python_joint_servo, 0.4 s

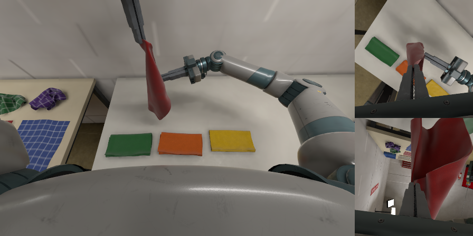R joints 61 34 -75 95 141 -45 -82, 556 68 1122, -21 96 -19, -97 -22 -4, 2. L joints 113 31 -85 106 114 -100 -53, 525 117 1321, -1 -1 -100, 76 -65 0, 4. Torso joints 842. Base. Head 0 62. Camera 121 0 1548, 47 0 -88, 0 -100 0
right.servo_j([1.072, 0.585, -1.314, 1.655, 2.461, -0.790, -1.423])
right.gripper.move(0.002)
left.servo_j([1.970, 0.546, -1.482, 1.851, 1.991, -1.746, -0.918])
left.gripper.move(0.004)
torso.move(0.842)
base.move(0.000, 0.000, 0.000)
head.move(0.000, 1.082)

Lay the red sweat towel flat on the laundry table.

right.servo_j([1.081, 0.596, -1.314, 1.661, 2.459, -0.796, -1.411])
right.gripper.move(0.000)
left.servo_j([1.970, 0.545, -1.482, 1.851, 1.991, -1.746, -0.920])
left.gripper.move(0.001)
